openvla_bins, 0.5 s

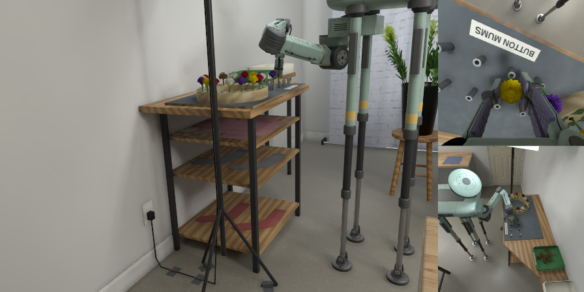R 312 -379 1941, -5 95 29, -13 29 -95, 34. Base. Camera 1130, -6 -96 -28

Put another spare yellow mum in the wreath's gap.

124 66 110 128 128 128 47 128 128 128
